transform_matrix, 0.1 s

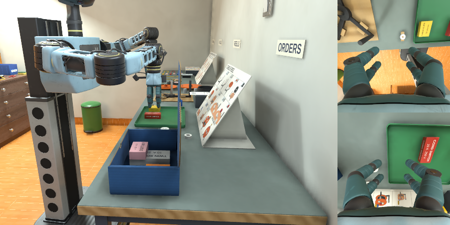R 411 -36 111, 2 -1 -100, -11 99 -1, 48, tips 19 -32 131, 19 32 131, -19 32 131, -19 -32 131. L 322 331 190, 0 0 -100, 0 -100 0, 59, tips 19 38 131, 19 -38 131, -19 -38 131, -19 38 131. Base. Camera 608 -1039 379, -13 95 -29, 99 13 1
right matrix: -0.994 -0.110 0.020 0.411 -0.110 0.994 -0.005 -0.036 -0.019 -0.008 -1.000 0.111; gripper: 0.048; thumb: 0.019 -0.032 0.131; index: 0.019 0.032 0.131; middle: -0.019 0.032 0.131; ring: -0.019 -0.032 0.131
left matrix: 1.000 0.000 -0.003 0.322 0.000 -1.000 0.002 0.331 -0.003 -0.002 -1.000 0.190; gripper: 0.059; thumb: 0.019 0.038 0.131; index: 0.019 -0.038 0.131; middle: -0.019 -0.038 0.131; ring: -0.019 0.038 0.131
base: 0.000 0.000 0.000

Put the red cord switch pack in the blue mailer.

right matrix: -0.994 -0.110 0.005 0.390 -0.110 0.994 0.003 0.038 -0.005 0.003 -1.000 0.092; thumb: 0.019 -0.031 0.131
left matrix: 1.000 0.000 -0.002 0.322 0.000 -1.000 0.001 0.331 -0.002 -0.001 -1.000 0.190; gripper: 0.060
